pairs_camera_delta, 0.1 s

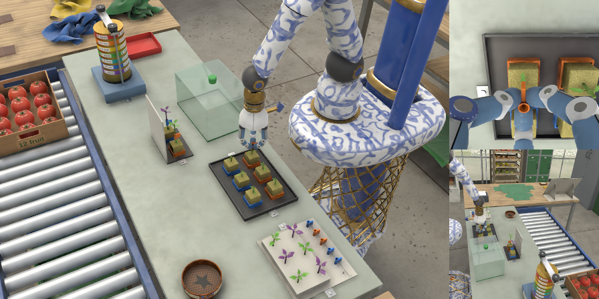R 88 -17 1468, 2 71 70, -7 70 -71, 4, tips 0 -10 146, 9 4 146, -9 4 146. Base. Camera 1105, 0 -72 -70

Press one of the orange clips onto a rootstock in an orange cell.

position x=+0 y=+4 z=+4 rotation rx=+0.0 ry=+0.0 rz=+0.1 grip=-4 thumb thumb_x=+0 thumb_y=+13 thumb_z=-7 index index_x=-15 index_y=-11 index_z=-11 middle middle_x=+14 middle_y=-8 middle_z=-9
